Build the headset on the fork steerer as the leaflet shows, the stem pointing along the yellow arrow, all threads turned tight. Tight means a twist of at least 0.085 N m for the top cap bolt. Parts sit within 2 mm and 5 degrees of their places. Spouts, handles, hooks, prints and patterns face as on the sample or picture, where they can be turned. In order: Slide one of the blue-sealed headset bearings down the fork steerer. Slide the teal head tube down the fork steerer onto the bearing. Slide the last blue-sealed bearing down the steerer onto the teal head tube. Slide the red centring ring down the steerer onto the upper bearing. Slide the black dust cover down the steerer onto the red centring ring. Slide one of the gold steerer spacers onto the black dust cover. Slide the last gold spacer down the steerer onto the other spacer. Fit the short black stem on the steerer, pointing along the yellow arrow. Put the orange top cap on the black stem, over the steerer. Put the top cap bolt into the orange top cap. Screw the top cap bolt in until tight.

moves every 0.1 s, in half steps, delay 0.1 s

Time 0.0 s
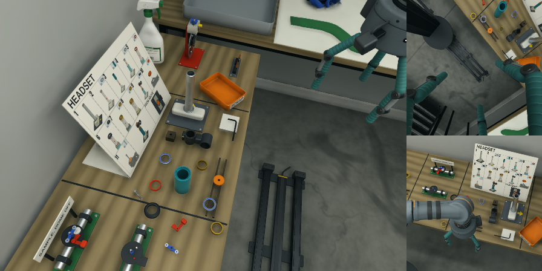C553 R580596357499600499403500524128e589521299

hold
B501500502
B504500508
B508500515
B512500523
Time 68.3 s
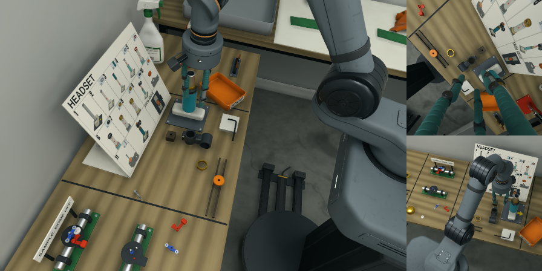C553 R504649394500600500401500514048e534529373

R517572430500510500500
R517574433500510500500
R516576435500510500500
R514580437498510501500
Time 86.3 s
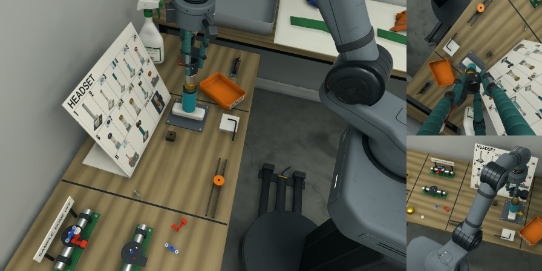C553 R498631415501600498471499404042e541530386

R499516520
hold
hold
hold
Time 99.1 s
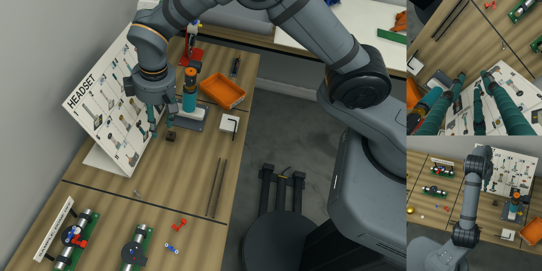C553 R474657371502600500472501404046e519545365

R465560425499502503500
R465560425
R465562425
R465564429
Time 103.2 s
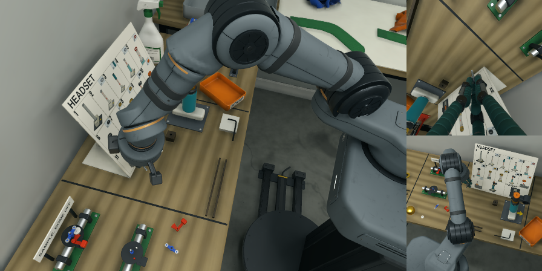C553 R467665356484593532462524411008e516548340

R527454557533508519500
R525456558533506519500
R527458559531506517500
R527460559531506520500
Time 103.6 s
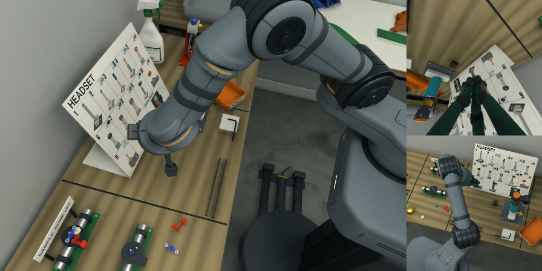C553 R473654369474580554454538420008e524545339

R527460559531506520500
R529460560531506520500
R530462562531504520500
R529464563531504520500
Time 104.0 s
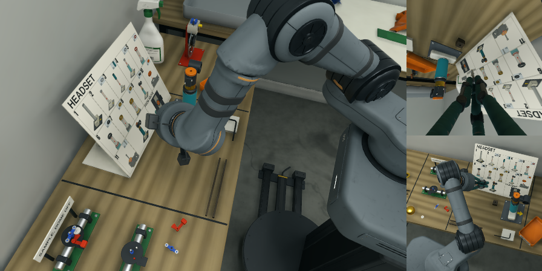C553 R479645382465561571444548432008e529547339

R529466563531504520500
R530468562529504521500
R533470562529504521500
R534472564529504521500
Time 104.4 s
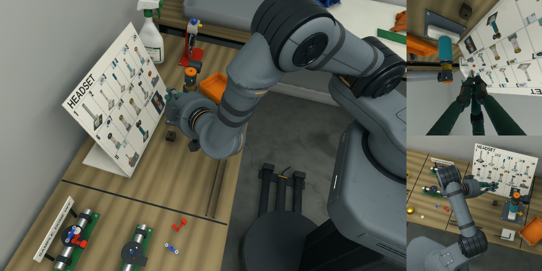C553 R486637396459538583435552445008e530553340

R533476565529502521500
R533478565531502520500
R534482567530502523500
R533488562525500519500
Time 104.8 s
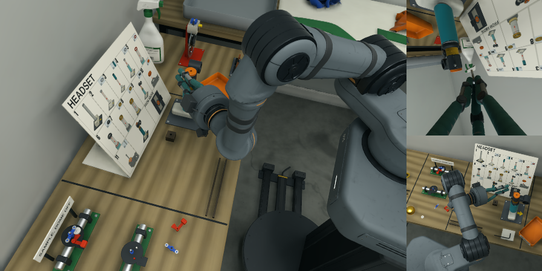C553 R493632410457512589426552457008e528566346

R530496554515500511500
R521500537508500504500
hold
hold
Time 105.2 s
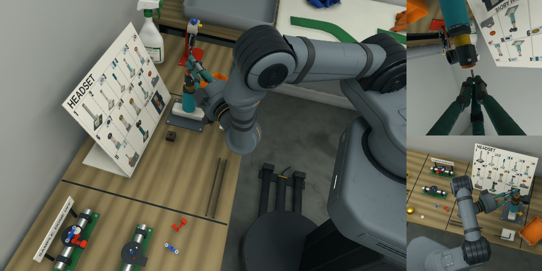C553 R499631419456499590422550462008e527572352

R499500498500502500500
hold
hold
R501506502502500499500
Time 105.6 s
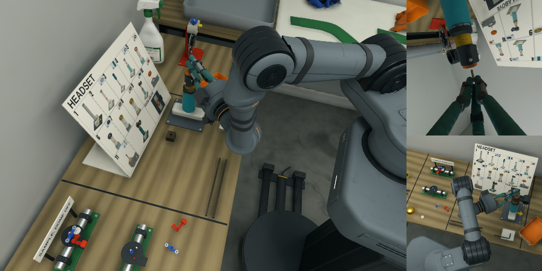C553 R499631420456499590422550463008e527573352

R502512503502500496500
R501512502
R500512500
R500512500
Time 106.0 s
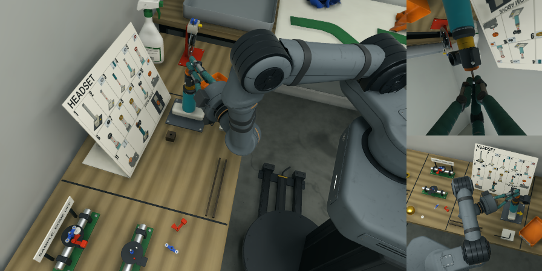C553 R499633420456499590423552463008e527575352

R500512500
R500514500
R500514500
R500508500
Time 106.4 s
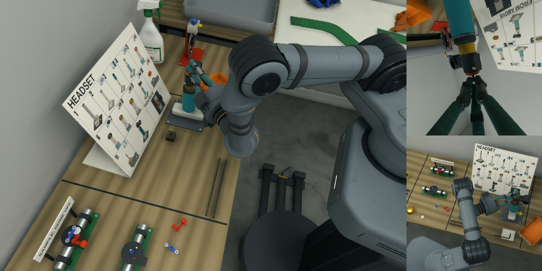C553 R499636420457499590423552464008e526578352

hold
hold
R500500500500500500509
hold
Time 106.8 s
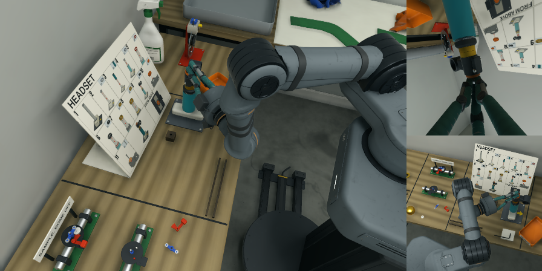C553 R499637420456499590423552463008e526579352

hold
hold
hold
hold
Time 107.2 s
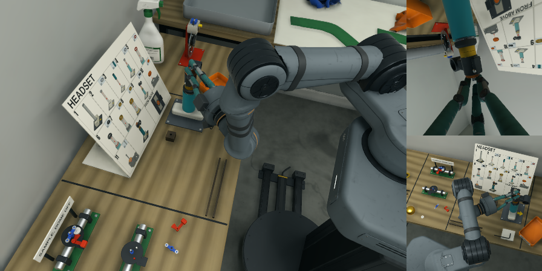C553 R499637420457499590423552463017e526579352

R504494495500500500504
R506488488499500498500
R505486487497502495500
R504490492492504491500
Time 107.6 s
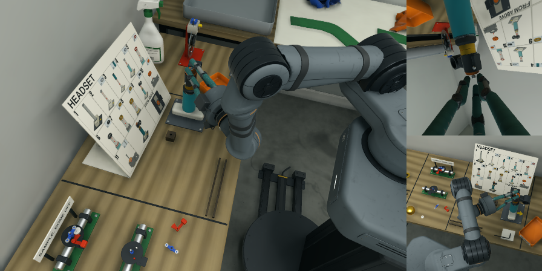C553 R500635418457500590423553463021e526577350

R504494495484508484500
R504496495480510478500
R504494495477510474500
R505494497476510475500
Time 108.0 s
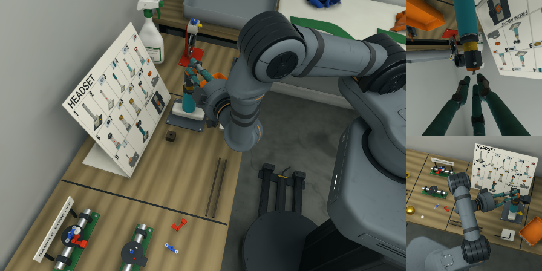C553 R501634417463517591429558460021e528565349

R503494498476508475500
R502494499476506473500
R502494499476504473500
R501494502475502474500
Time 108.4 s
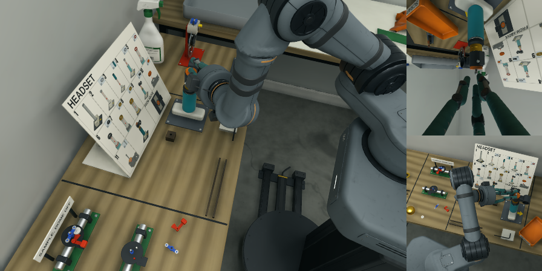C553 R502632416475543587440563451021e535543355

R501496504476500475500
R498496504476498475500
R496496505474498477500
R496496505472496478500
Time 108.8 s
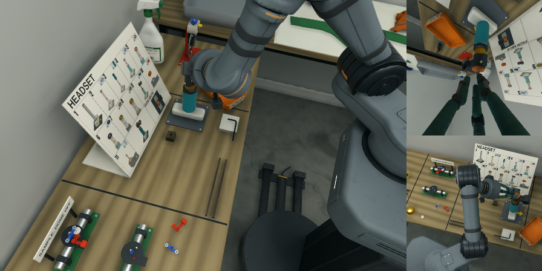C553 R501631417484563576452562439021e540532363

R497498507474492479500
R497498507474492479500
R497500507472490481500
R495500506470490482500
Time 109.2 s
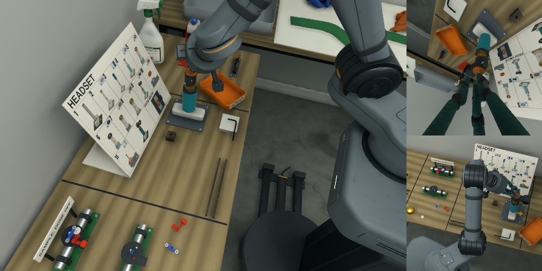C553 R501631418491580560465554423021e545526369

R497500507471488483500
R496500505471488486500
R496502505469488487500
R496504505469486490500
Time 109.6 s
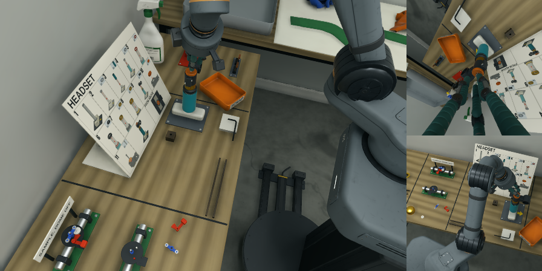C553 R500631419496592539477538410021e546525376

R497504507469486490500
R497504507467486491500
R495504503467486494500
R495506503468488496500
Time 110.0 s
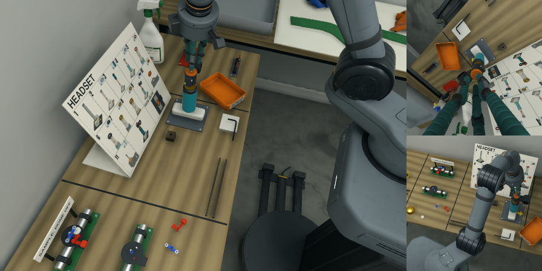C553 R499632420499599515488515402021e545530385

R497508502473490497500
R498510501480488499500
R500506500490464500500
R500500500497438499500
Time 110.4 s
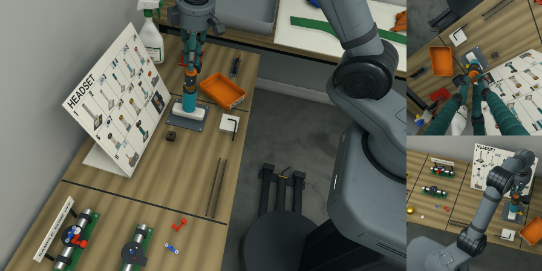C553 R498633421500600499503499400021e543534392

R501500497500428500500
R500500500502432499500
R501500502500458500500
R500500500500484500500
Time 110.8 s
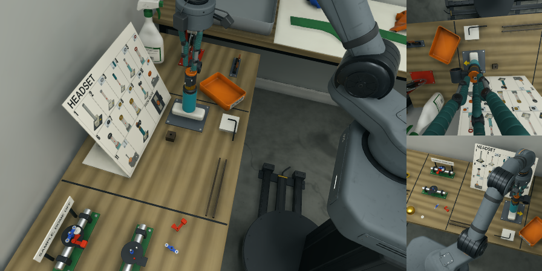C553 R498633421500600499547499412021e544535393

hold
hold
R498508501
R498514501
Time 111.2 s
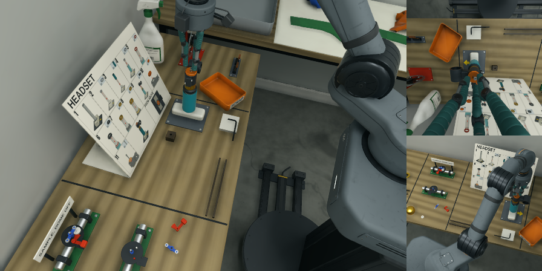C553 R498634420500600499548499412021e544535393

R500518500
R500516500
R500510500
hold
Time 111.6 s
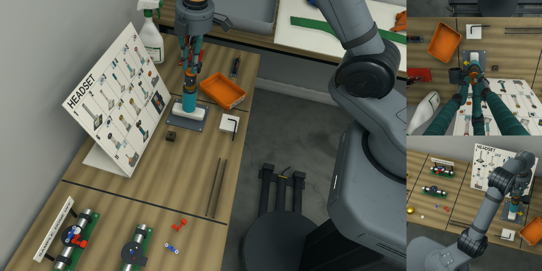C553 R498637421500600499548499412021e543536393

hold
hold
R500500500500500500479
hold
hold
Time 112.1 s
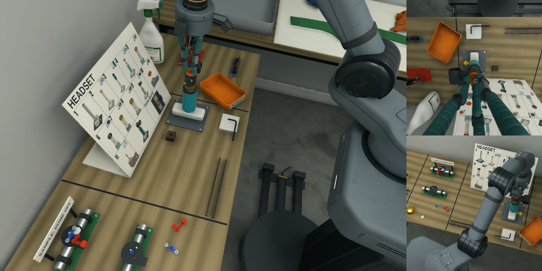C553 R498637421500600499548499412018e543536393

hold
hold
hold
hold
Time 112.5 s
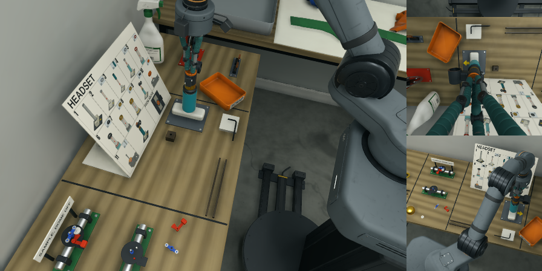C553 R498637421500600499548499412008e543536393

hold
R500502500
R500506500
R500506500500524500500
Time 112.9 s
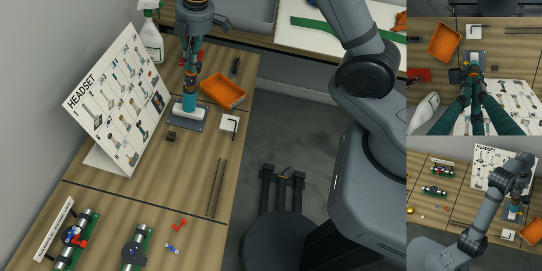C553 R498638420500600499548499412008e543536393

R499504503500564500500
R498502501502592499500
R500500500502600499500
R500498500501578502500
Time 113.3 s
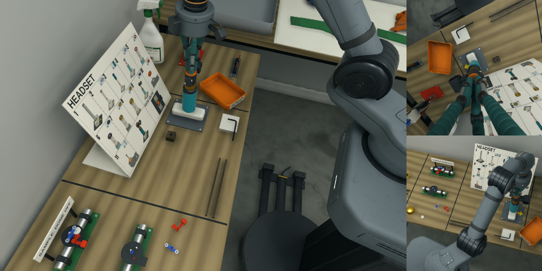C553 R498638421501600499489499401008e541536393

R500498500501538502500
R500496500500532500500
R500496500500564500500
R500496500500592500500
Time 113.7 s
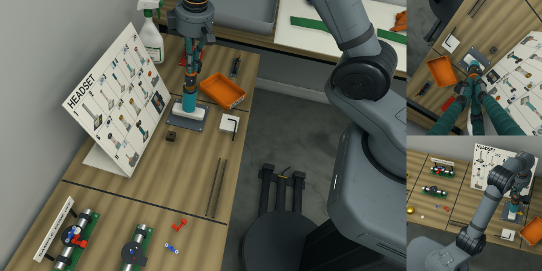C553 R498638421501600499459500409008e541536392

R500496500500600500500
R500496500501600502500
R500496500501600502500
R500496500500602500500e500500500
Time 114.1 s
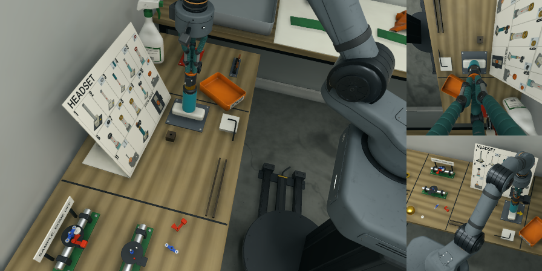C553 R498638421500600499404500470008e540535391

R500496500500602500500
R500496500501600502500
R500496500501602502500
R500496500500602500500
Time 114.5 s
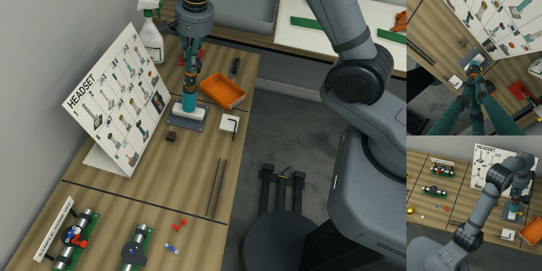C553 R498638420500600499411501546008e539535391

R500496500500602500500
R500496500500600500500
R500496500500600500500
R500496500502602499500
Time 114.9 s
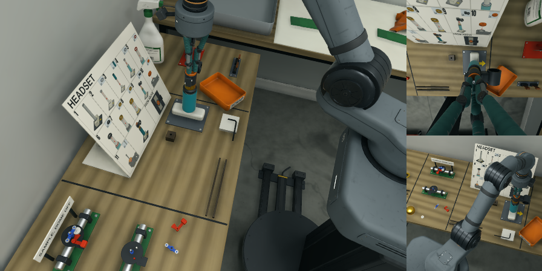C553 R498638420500600499469501595008e538535389

R500496500502602499500
R500496500500602500500
R500496500500602500500
R500496500500578500500
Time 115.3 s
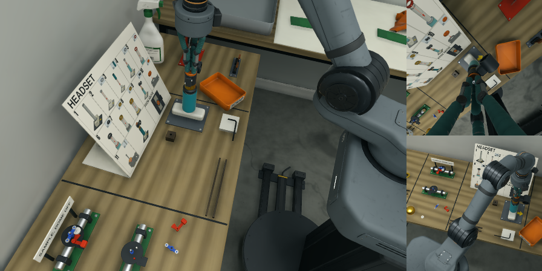C553 R498638420500600499535501594008e537535388

R500496500500536500500
hold
hold
R500496500502500499510
